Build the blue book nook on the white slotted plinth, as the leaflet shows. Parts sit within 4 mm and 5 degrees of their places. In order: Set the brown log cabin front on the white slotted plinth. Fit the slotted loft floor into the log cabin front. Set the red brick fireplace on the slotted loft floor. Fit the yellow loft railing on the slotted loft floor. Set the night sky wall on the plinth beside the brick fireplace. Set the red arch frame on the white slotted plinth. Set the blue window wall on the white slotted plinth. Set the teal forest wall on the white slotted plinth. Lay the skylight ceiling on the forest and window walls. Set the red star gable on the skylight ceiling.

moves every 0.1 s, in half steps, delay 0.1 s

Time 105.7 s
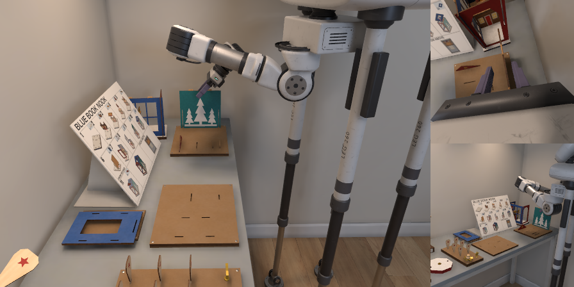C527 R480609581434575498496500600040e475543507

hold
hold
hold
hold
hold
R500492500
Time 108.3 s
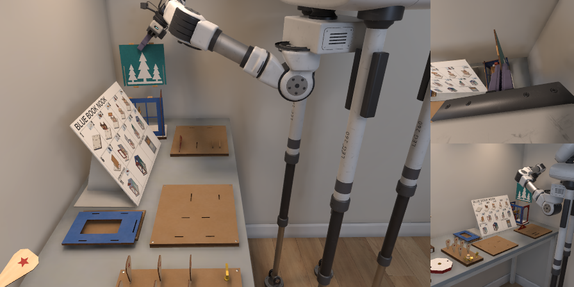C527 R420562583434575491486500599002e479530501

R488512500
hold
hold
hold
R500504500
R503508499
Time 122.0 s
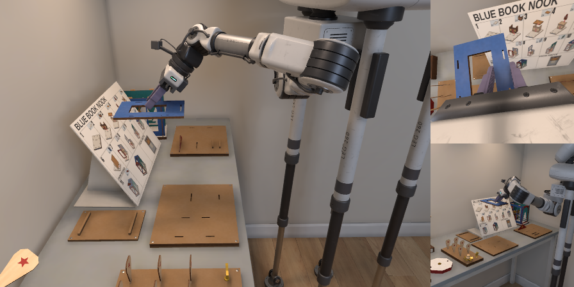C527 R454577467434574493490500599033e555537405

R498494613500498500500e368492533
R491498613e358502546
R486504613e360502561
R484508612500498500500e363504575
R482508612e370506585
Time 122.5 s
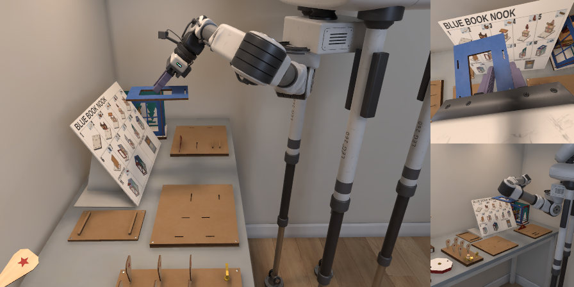C527 R453576497434574493488499599033e521535415

R479512613e388496594
R476514611e409484603
R475514608500500500500e421484606
R472516608
R472518608502500501500
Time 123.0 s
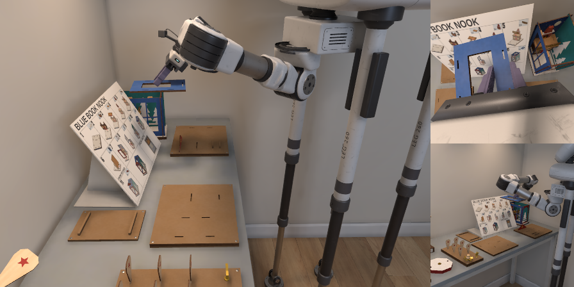C527 R447579526434575492487500599033e493534441

R471520607
R469522606
R469524606
R469526606
R467528605
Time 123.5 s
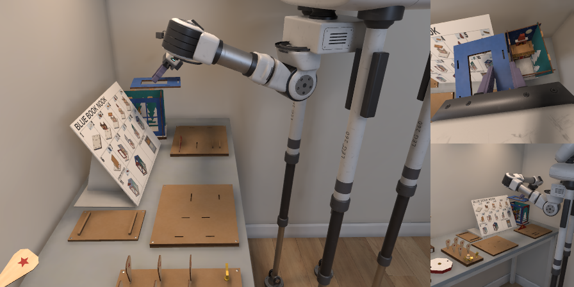C527 R439585554434575492486499599033e479535469

R468532601
R473536590
R478538574
R484536550
R491534528
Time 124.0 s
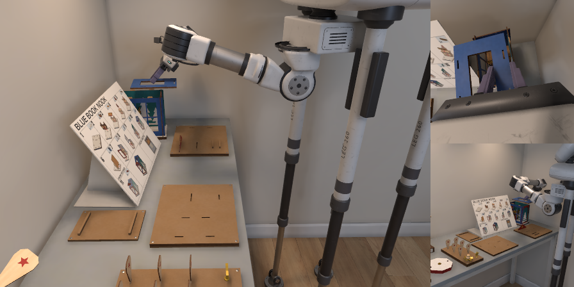C527 R432593579434575492486499599033e474542494

R496522509
hold
hold
hold
R481502497
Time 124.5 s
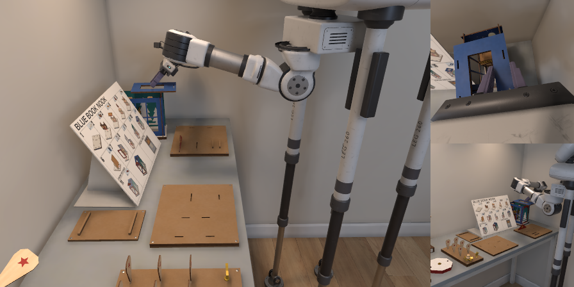C527 R431598583434575492487499599033e473545498

R463502495
R457504493
R461506491
R467506493
R471506493
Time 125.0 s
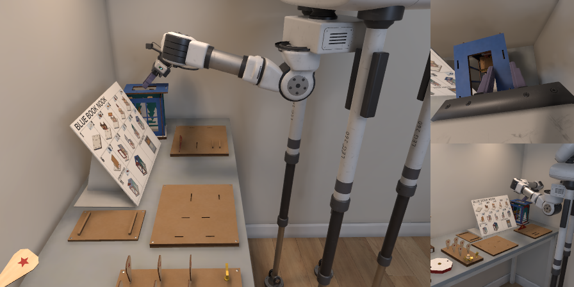C527 R422599581434575492487499599033e473546497

R478508497
R482510498
R489510498
R496512499
R498510499
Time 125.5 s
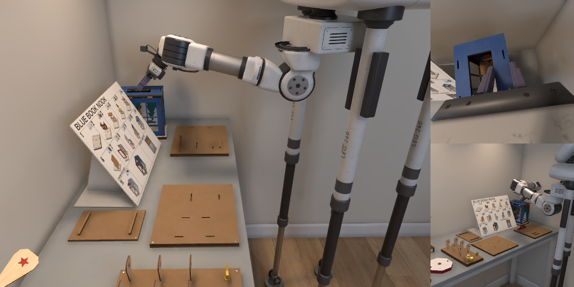C527 R417602581434575492487499599033e472548497

R500510500
R500510500
R500512500
R500512500500500500500
hold
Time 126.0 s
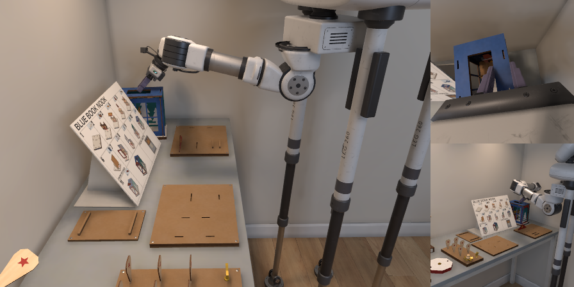C527 R417603581433574492487499599033e472549497

hold
R500508500
R498502499
R498502503
R497502505
R499502502
R501500496
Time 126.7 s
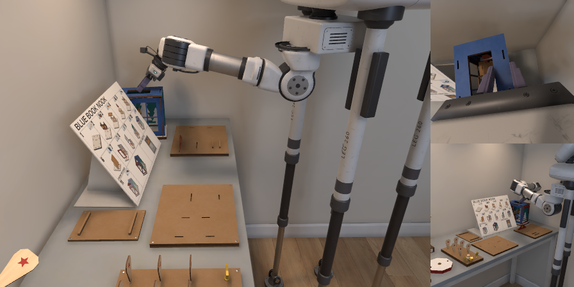C527 R416603581434575492487499599033e472549498

R501500498
hold
R501504503
R499508502
hold
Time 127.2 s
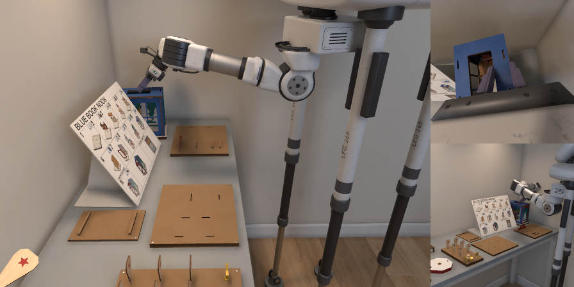C527 R417604581434575492487499599033e472549497

R500502500
hold
hold
R500500500500500500521
hold
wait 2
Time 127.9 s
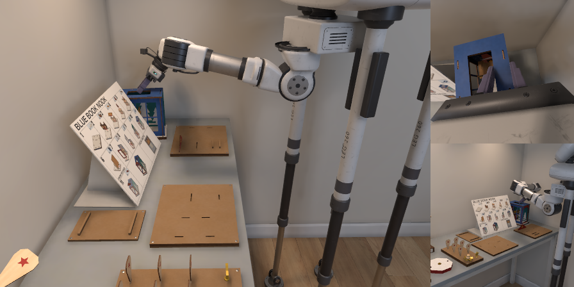C527 R417604581434575492487499599034e472550497

hold
hold
R500498500
R509482501
R519466500500502500500
R529462493499514497500
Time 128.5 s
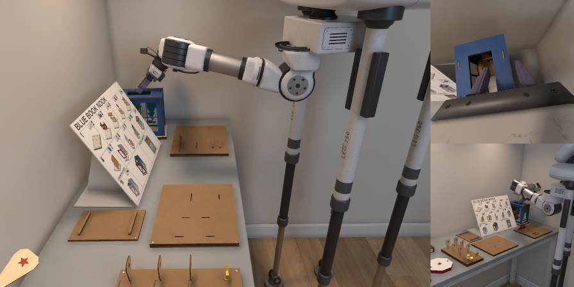C527 R417603581434575492487499599054e472549497

R536468481501526496476
R542480468500534493500
R547488461500538493500
R546494459500538493500
R545500457500538493500
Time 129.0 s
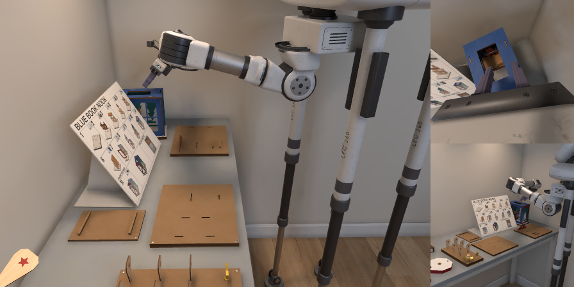C527 R427596575437577507510499599033e474544481

R543508459498538492500
R543510459497538493500
R542514461497538493500
R541516460497538493500
R538520460495536492500
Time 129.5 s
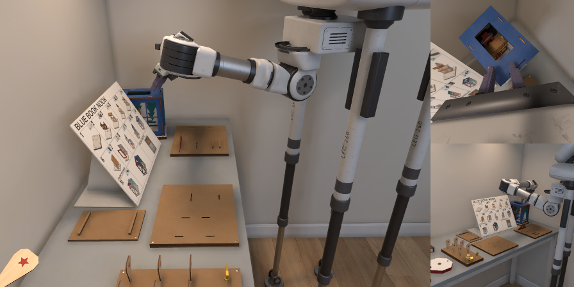C527 R439597564447580526544500590030e478545459

R538522460497536493500
R537526462496538495500
R535530461496538495500
R533532460494538494500
R535536458494538494500
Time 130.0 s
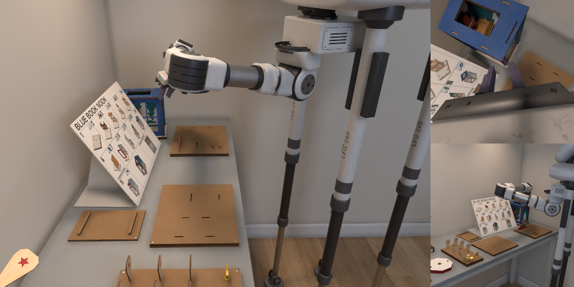C527 R449603554462584539571500570030e486551442

R533538460493538496500
R533542460493538496500
R530546458493538496500
R530550458495538497500
R529552459494538498500
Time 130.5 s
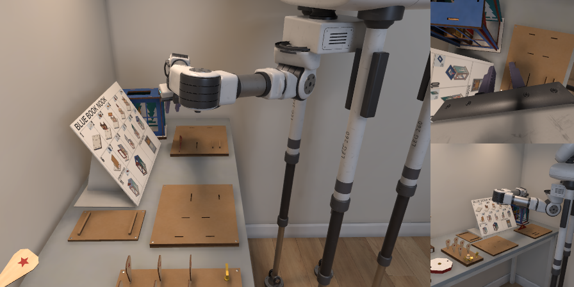C527 R457614543480587544591500542030e493558430

R527556463494538498500
R521556468494534498500
R516552475494528498500
R512542486496522499500
R508532495496516499500
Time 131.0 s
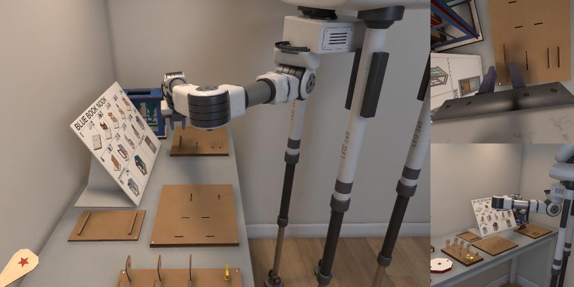C527 R463628534495590544599500512030e498566424

R502518501497510501500
hold
R500500500500500500500
hold
R500502500
R500518507
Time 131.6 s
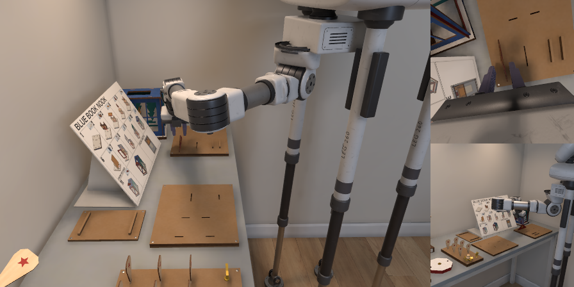C527 R464633533498591542600500504030e498568425

R500534514
R500540519500498500500
R500536519
R500530514
R500524512
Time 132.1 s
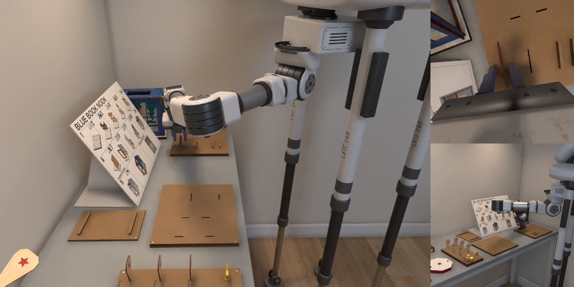C527 R464641537498591542600500504030e495572428

R499514504
hold
R500500500
R500500500500500500470
hold
hold
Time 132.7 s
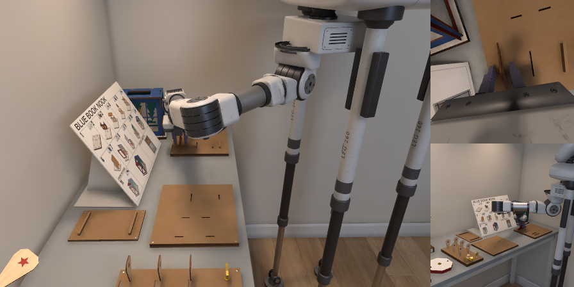C527 R464644538498591542600500505030e494574429

hold
hold
hold
R502496501
R502484501
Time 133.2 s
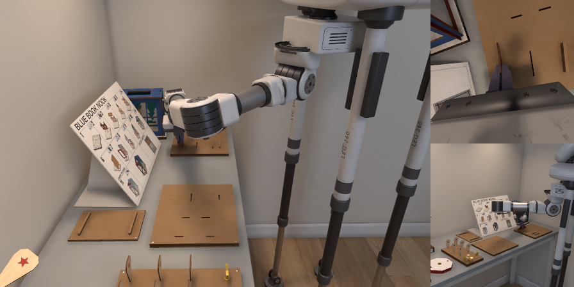C527 R464644538498591542600500505002e494574429

R499468502
R493452510
R487440520
R479428536500498500500
R473418549500496500500
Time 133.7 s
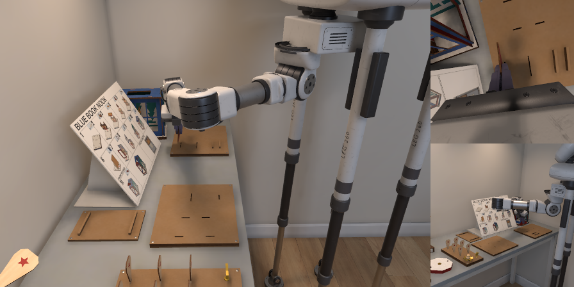C527 R462632541498591542600500505002e492569430

R473414556500494500500
R473414559500494500500
R474416562500494500500
R475418565500494500500
R471422567
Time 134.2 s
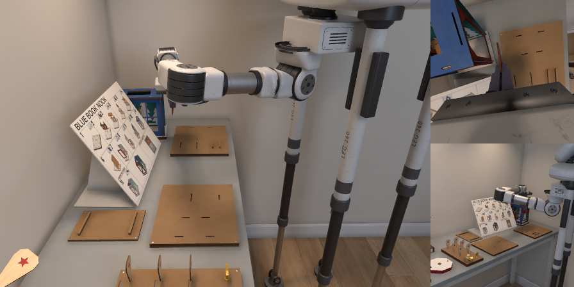C527 R456610556496591542600500510002e483558443

R463428567502496501500
R455446561502494501500
R448466550
R453488536
R461504523
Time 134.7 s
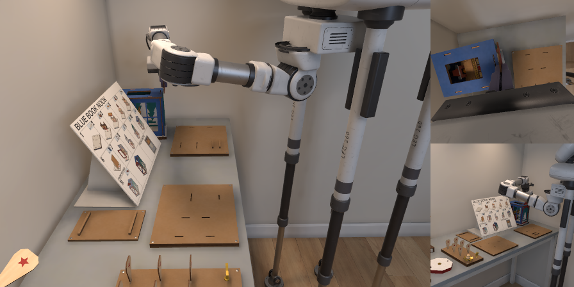C527 R445595572495590542599500513002e477550460

R476508511
hold
R500500500499498502500
hold
R500500500500500500500
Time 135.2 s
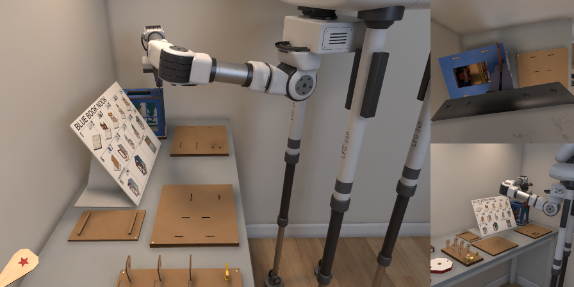C527 R441596574493590542599501514002e475551464

hold
hold
R502504501
R503506499
R503508499
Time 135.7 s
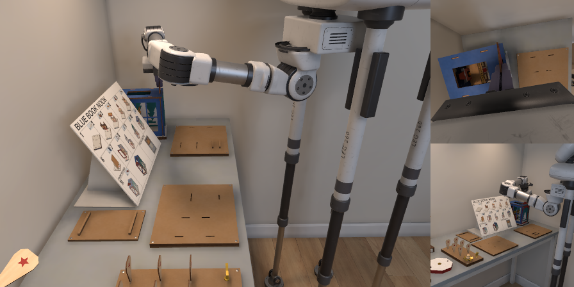C527 R441597574494590542599500514002e475551464

R500508500
R500510500
R500508500
R500508500
R500508500
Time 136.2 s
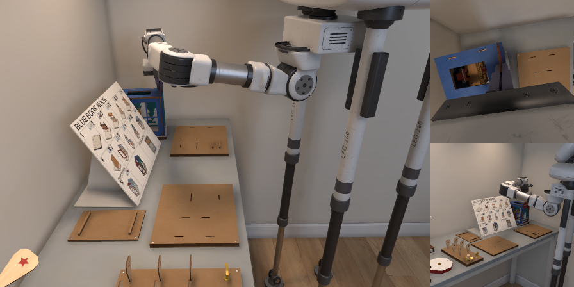C527 R441599574494590542599500514002e475552464

R500508500
hold
R500502500
hold
R500502500500500500528
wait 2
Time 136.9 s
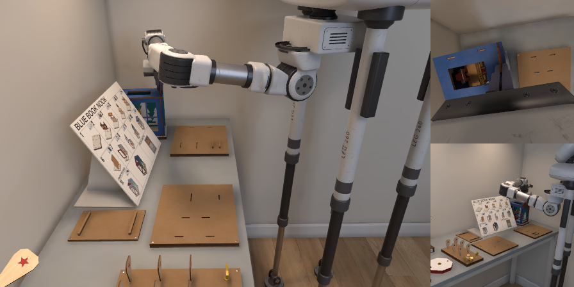C527 R441600574494590542599501514002e475553464

hold
hold
hold
R500496500
R501482496
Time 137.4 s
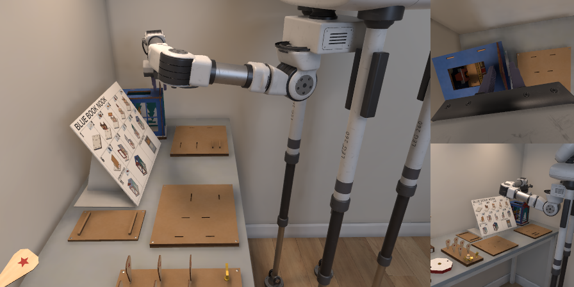C527 R441600574494590542599500514030e475553464

R502464489
R507448478504500505500
R515438469508500510540
R537442462512500518540
R561454458515500524540
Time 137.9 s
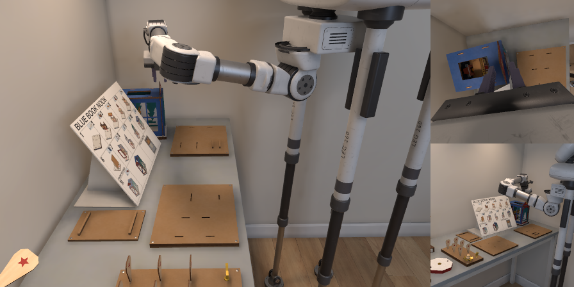C527 R443588569489588546599505514030e478548459

R575464458517500525540
R577468459516500523540
R567474463512500518540e548498431
R555480467510500514540e541506445
R542488472506500509534
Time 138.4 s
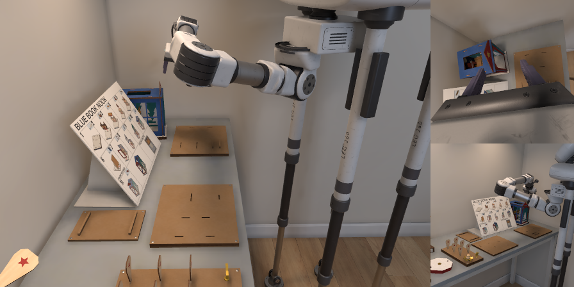C527 R462579558472577557596523516083e491544437

R533494479
R519498489
hold
hold
hold
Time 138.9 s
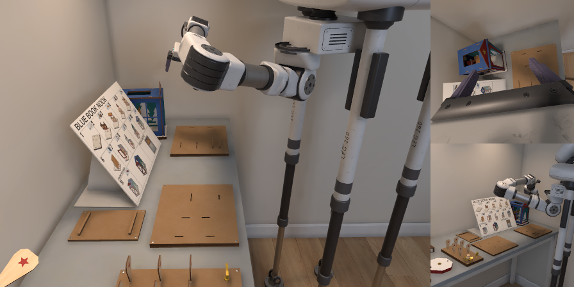C527 R468578554469575558595526517110e496545431

R500500500
hold
R500500500502500501500
hold
hold
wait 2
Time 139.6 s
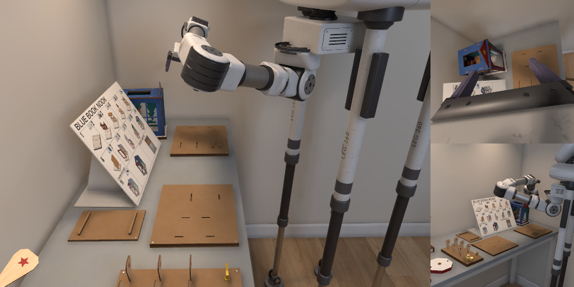C527 R468578554469575559595526517110e496545431

hold
hold
hold
hold
hold
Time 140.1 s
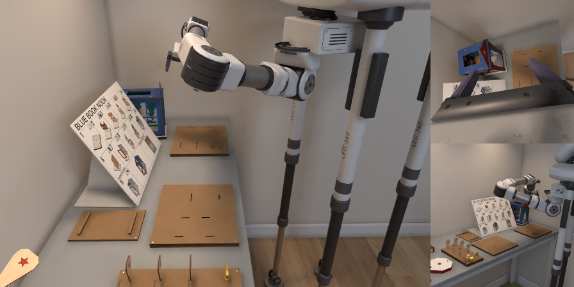C527 R468578554469575559595526517110e496545431

done
